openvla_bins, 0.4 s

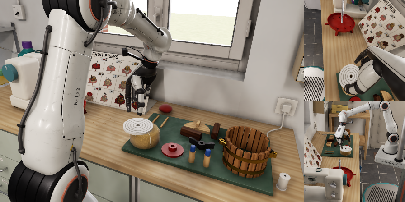R -72 33 925, -6 100 3, -43 -5 90, 66, tips 21 7 176, 21 126 178, 9 62 105, -14 57 94, -30 55 84. Base. Camera 582, 3 -91 -42

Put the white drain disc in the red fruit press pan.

136 133 127 153 166 166 143 128 123 128 128 134 128 128 128 128 128 128 128 128 128 128 128 128 128
